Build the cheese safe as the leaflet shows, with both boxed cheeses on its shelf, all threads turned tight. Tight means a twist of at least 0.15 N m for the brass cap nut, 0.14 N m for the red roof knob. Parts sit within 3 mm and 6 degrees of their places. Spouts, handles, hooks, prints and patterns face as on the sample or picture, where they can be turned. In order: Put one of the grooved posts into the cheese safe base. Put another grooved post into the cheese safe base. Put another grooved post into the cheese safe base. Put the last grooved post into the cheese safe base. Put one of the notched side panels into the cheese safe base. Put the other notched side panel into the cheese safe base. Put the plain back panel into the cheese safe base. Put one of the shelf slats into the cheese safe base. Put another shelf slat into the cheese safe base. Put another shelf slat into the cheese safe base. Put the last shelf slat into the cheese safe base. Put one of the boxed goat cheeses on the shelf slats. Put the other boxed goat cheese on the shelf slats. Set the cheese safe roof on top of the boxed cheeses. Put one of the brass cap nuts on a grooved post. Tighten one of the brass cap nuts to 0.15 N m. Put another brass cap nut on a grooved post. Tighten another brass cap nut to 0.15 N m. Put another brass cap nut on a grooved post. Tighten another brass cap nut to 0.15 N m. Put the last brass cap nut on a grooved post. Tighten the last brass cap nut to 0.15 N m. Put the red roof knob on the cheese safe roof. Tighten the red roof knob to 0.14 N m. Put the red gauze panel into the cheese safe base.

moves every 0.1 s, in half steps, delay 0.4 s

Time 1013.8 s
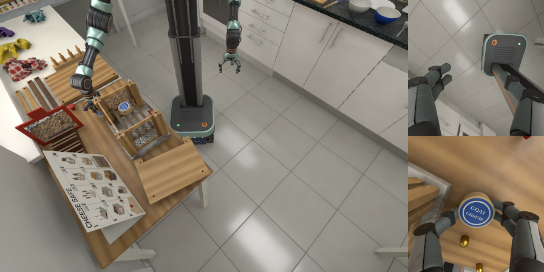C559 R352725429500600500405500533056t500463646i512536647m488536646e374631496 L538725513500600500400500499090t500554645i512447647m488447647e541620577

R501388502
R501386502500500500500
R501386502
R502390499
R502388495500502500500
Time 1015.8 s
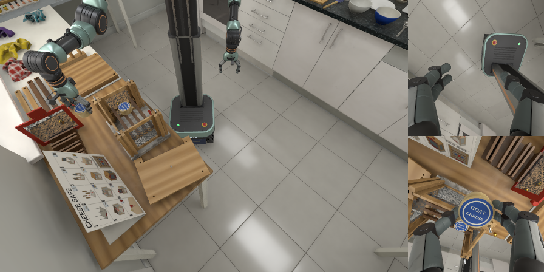C559 R371664386500600500406500535056t500463646i512536647m488536646e384613464 L538725513500600500400500499090t500554645i512447647m488447647e541620577

R594538531
R583556527
R562564520500502500500
R536560513
R513540507
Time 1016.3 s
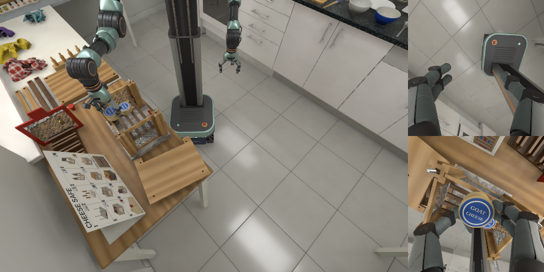C559 R399671389500600500407500536056t500463646i512536647m488536646e401621468 L538725513500600500400500499090t500554645i512447647m488447647e541620577

R500522504
hold
hold
hold
hold
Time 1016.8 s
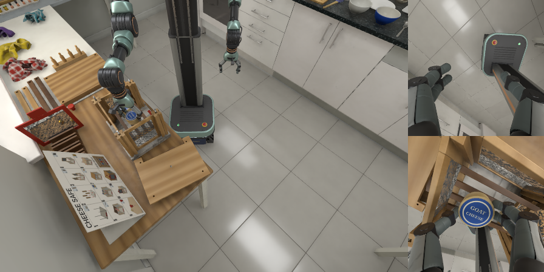C559 R414686393499600500407500537056t500463646i512536647m488536646e411625473 L538725513500600500400500499090t500554645i512447647m488447647e541620577

hold
hold
R499496503
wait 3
R501508502502500499500
R501518502
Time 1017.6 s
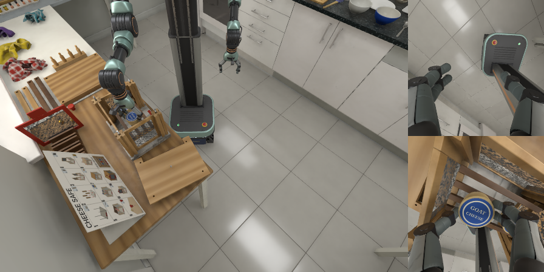C559 R413687393500600500407500537056t500463646i512536647m488536646e411625473 L538725513500600500400500499090t500554645i512447647m488447647e541620577

R501522502
R501520502499498498500
R501516502
R498512501
R498508501
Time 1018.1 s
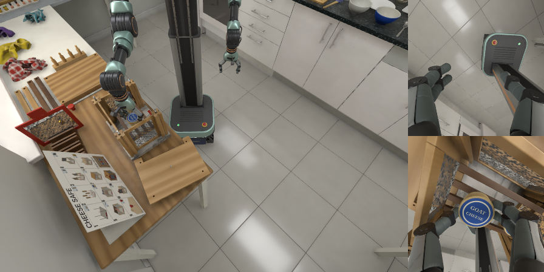C559 R414690393500600501407500537056t500463646i512536647m488536646e411625472 L538725513500600500400500499090t500554645i512447647m488447647e541620577

R501506502
R501502502
hold
hold
Rt500505499i500496500m500496500
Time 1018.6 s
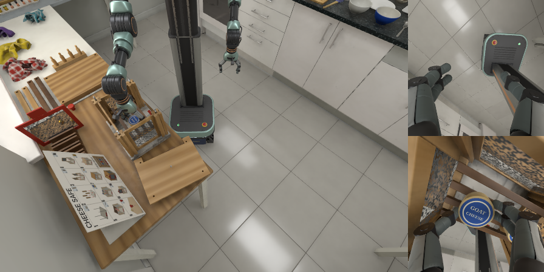C559 R414694393501600501407500536056t500463646i512536647m488536646e410624471 L538725513500600500400500499090t500554645i512447647m488447647e541620577

R499496503t500501500i500499500m500500501
Rt500498500i500501500m500501500
Rt500497500i500503500m500503500
Rt500496500i500504500m500504500
Rt500492500i500508500m500508500
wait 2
R499486503
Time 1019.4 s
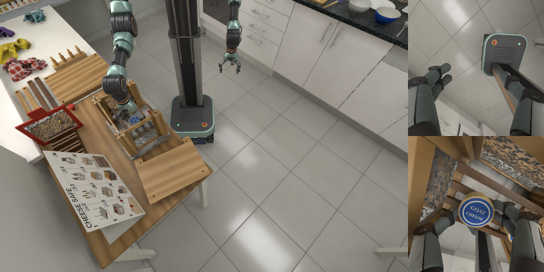C559 R414694393501600501407500536060t500461646i512538647m488538647e410624471 L538725513500600500400500499090t500554645i512447647m488447647e541620577

R499474503
R500468500
R501472502
R499482503
hold
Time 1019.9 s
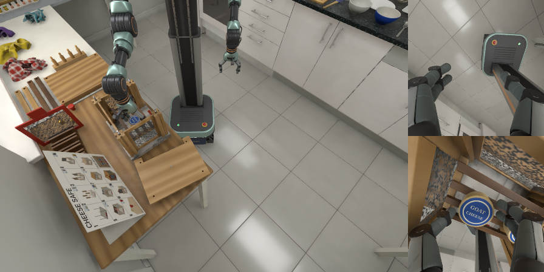C559 R414693393501600501407500536075t500453646i512545647m488545647e410625472 L538725513500600500400500499090t500554645i512447647m488447647e541620577

hold
hold
R498484501t500493500i500508500m500508500
R501464502
R501442502
R499426503
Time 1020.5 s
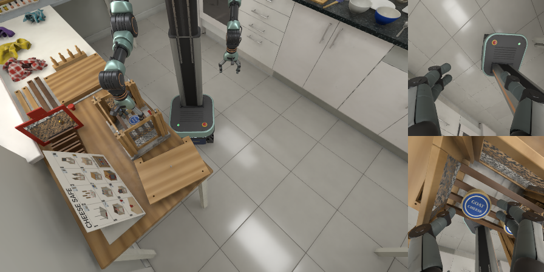C559 R414688393501600501407500536075t500453646i512545647m488545647e411625472 L538725513500600500400500499090t500554645i512447647m488447647e541620577

R499420503
R499422503502500499500
R500440500
R498460501
R499480503
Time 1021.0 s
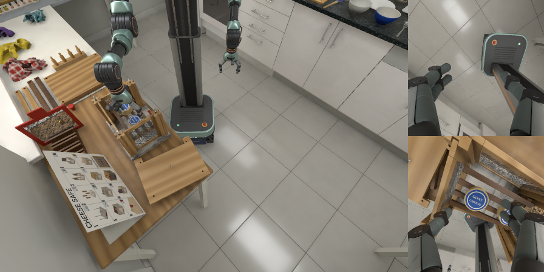C559 R414677393501600500407501536089t500447646i512553647m488553647e411625472 L538725513500600500400500499090t500554645i512447647m488447647e541620577

hold
hold
hold
B505499500
B514498501
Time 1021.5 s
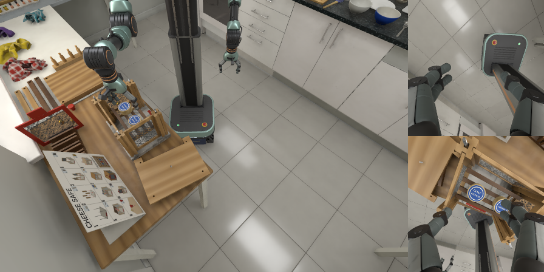C559 R414663393501600501407501536090t500446646i512553647m488553647e411623470 L538725513500600500400500499090t500554645i512447647m488447647e541620577

B525496502
B535495502
B544494503
B551493503
B557491504
B560491504
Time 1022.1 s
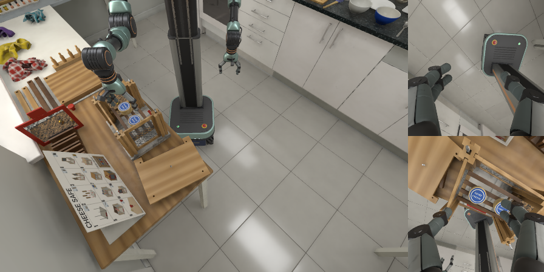C559 R414662389501600501407501536090t500446646i512553647m488553647e410623464 L538725509500600499400500499090t500554645i512447647m488447647e540620572

B562491504
B564491504
B563491504
B560491504
B556492503
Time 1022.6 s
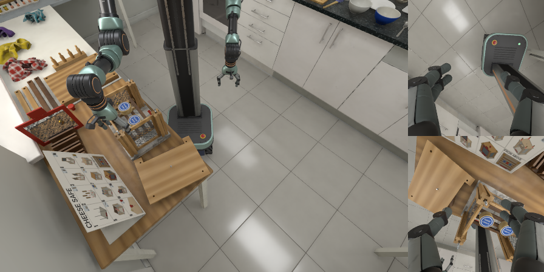C559 R412663358501600501406501534090t500446646i512553647m488553647e408623435 L534725480500600500400500497090t500554645i512447647m488447647e536620544

B550493503
B541494503
B533495502
B524496501
B514498501
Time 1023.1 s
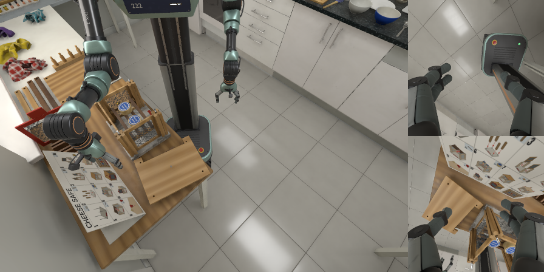C559 R410663323501600501406501533090t500446646i512553647m488553647e405623400 L531725447500600500400500496090t500554645i512447647m488447647e531620511

hold
hold
R506508512501494497500 L493496490497498504500
R513526516501486493500 L482490469496494509500
R519548520501476488500 L468486442494490514500
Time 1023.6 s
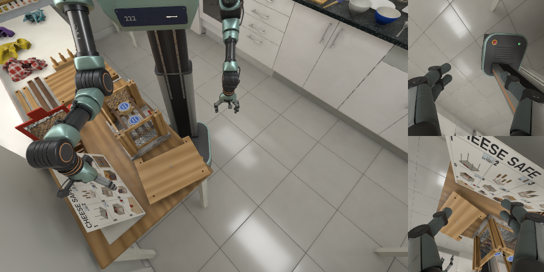C559 R409663306501600502405501532090t500446646i512553647m488553647e403623384 L529725431500600500400500495090t500554645i512447647m488447647e529619495

R525564523499468485500 L459482424493488517500
R530574532500464482500 L454478418492486520500
R534578541499460480500 L452478414489484523500
R535576543496460479500 L453478416489486523500
R535576543494460479500 L453478416491486522500
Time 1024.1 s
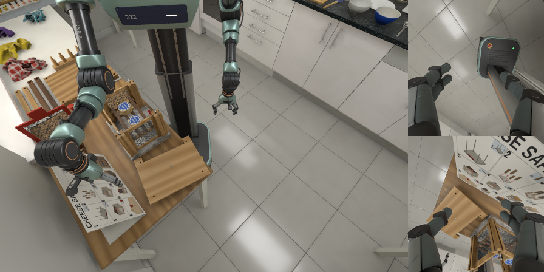C559 R412669310506600502403505522090t500446646i512553647m488553647e403625386 L525724425494600497401494491090t500554645i512447647m488447647e529622493

R535578538492462479500 L452478414492484524500
R535580538492462479500 L450478411492484524500
R531572536492464479500 L451478413494486523500
R528564533491468482500 L451478413493486526500
R519548524493478486500 L452478414493488526500
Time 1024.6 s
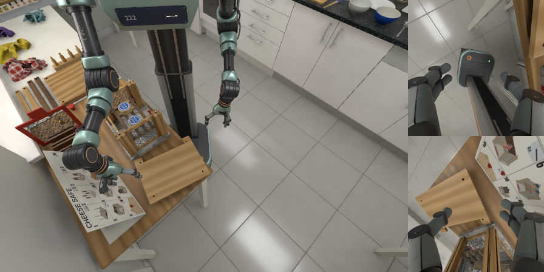C559 R422690319522597505404523486090t500446646i512553647m488553647e403632396 L512718401475596487406473479090t500554645i512447647m488447647e525631482

R513530518495486491500 L452478414495488525500
R506512508498492496500 L455480420497488524500
R502502504499498498500 L459482427496488522500
L468486446496492515500
R499498503 L478490466498496510500
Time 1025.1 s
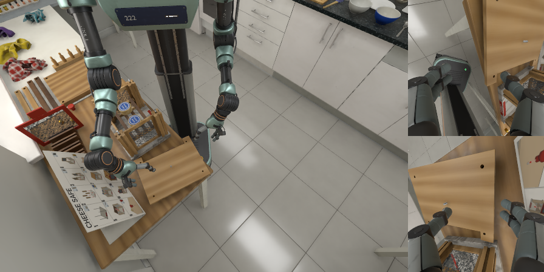C559 R431709328537593507418536456090t500446646i512553647m488553647e403634400 L498712376456587477419450469090t500554645i512447647m488447647e520638466

L490494485498498505500
hold
hold
hold
L501498502
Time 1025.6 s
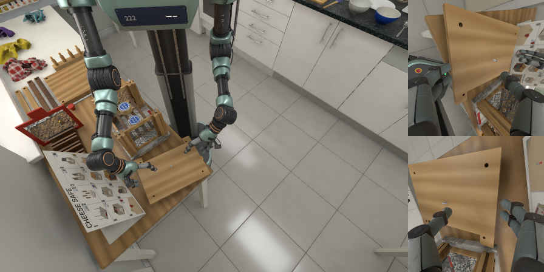C559 R431711329538592508420537453090t500446646i512553647m488553647e403634401 L487708358444577471431437464090t500554645i512447647m488447647e516642452

R500498500
L500498500
R500498500
hold
hold
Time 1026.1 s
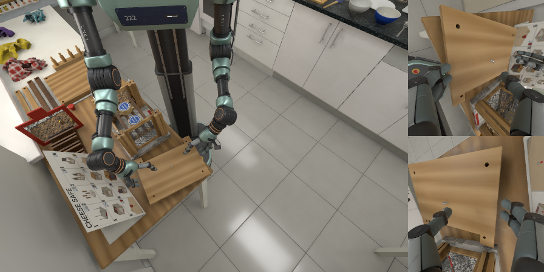C559 R431711329538592508420537453090t500446646i512553647m488553647e403634401 L487708357443577470432436464090t500554645i512447647m488447647e517642452

hold
R502510504 L501512502
R504524504 L502526504500498500500
R504532503498498501500 L501532502
R504530503 L498530501
R504524504500500500500 L496522500
R507514505 L493516499
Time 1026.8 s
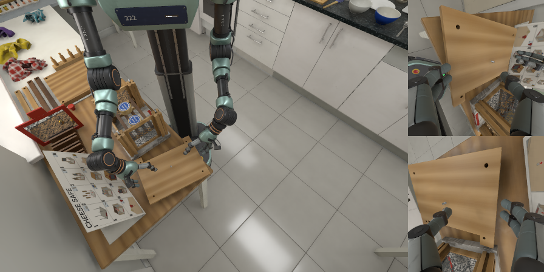C559 R432712329538592508420537453090t500446646i512553647m488553647e403634400 L487709357443577470432436464090t500554645i512447647m488447647e517642451

R511506508 L489508496
R513500512 L486500494
R514498511 L484498495
R514500511i500498500m500498500 L483498493i500502500m500502500
R512500510i500495500m500495500 L487498496499500503500i500504500m500504500
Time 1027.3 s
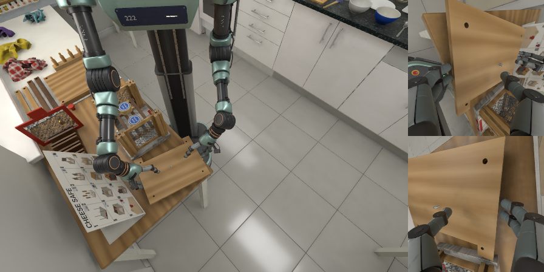C559 R433719329538592508420537452090t500446646i512553647m488553647e404632397 L487716357443577470432436464090t500554645i512447647m488447647e516642449

Ri500492501m500492501 Li500506501m500506501
R508500507i500490501m500490501 Li500508501m500508501
Ri500489501m500489501 Li500509501m500509501
Ri500488501m500488501 Li500510501m500510501
Ri500487501m500487501 Li500511502m500511502
